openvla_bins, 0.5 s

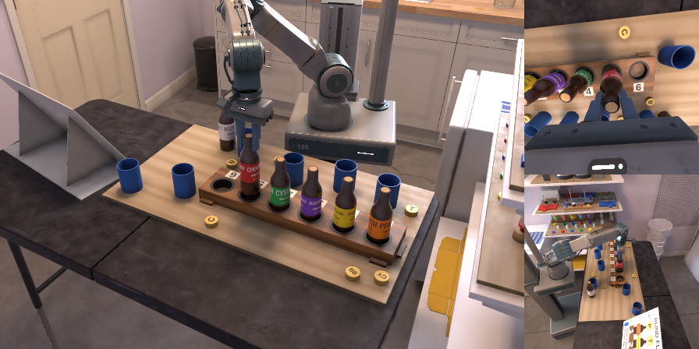R -32 -76 1222, 1 82 58, -87 -27 40, 28. Base. Camera 851, -1 -81 -58

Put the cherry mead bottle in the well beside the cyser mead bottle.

128 141 136 128 128 128 41 128 128 128
